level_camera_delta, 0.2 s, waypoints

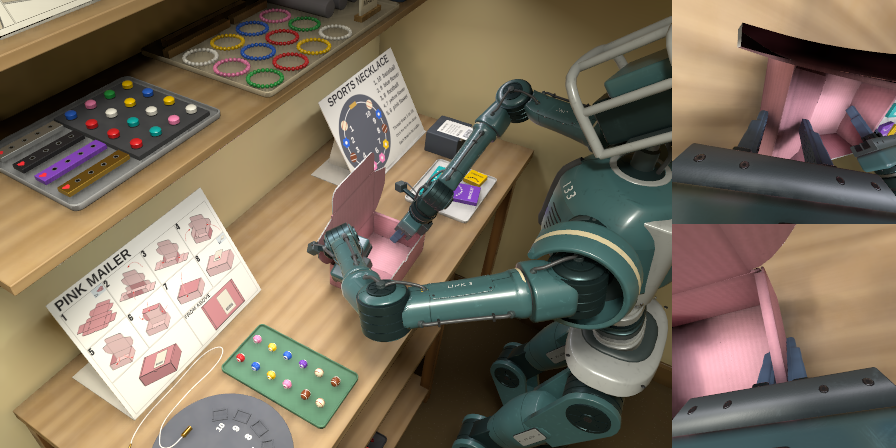R 169 1079 1165, -40 88 25, 52 0 86, 9. L 61 1038 980, 21 91 37, 46 -43 78, 45. Base. Camera 1098, 0 66 75, 100 0 0

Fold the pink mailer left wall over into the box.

R500506498501501502498 L498510503477500513490 B500500500
